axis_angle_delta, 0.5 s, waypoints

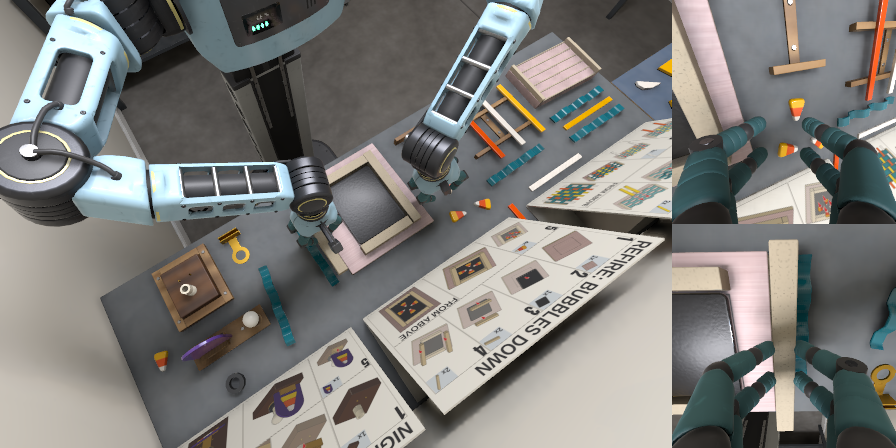R 415 -135 69, 0 0 -100, -1 -100 0, 16, tips 19 -15 130, 19 17 131, -19 17 131, -19 -15 130. L 479 144 75, 6 37 -93, 14 91 38, 35, tips 18 25 131, 19 -26 131, -19 -26 131, -19 26 131. Base. Camera 616 -210 739, -27 16 -95, 55 84 -1

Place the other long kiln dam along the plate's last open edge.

right position: -0.7 5.5 0.7; rotation: 0.57 0.22 0.79 0.3; gripper: 0.1; thumb: 0.0 1.4 -0.6; index: 0.0 -2.4 -1.1; middle: 0.0 -2.1 -0.9; ring: 0.0 2.1 -1.0
left position: 0.0 0.0 0.0; gripper: 3.5; index: 0.0 0.0 0.0; middle: 0.0 0.0 0.0; ring: 0.0 0.1 0.0
base: 0.0 0.0 0.0
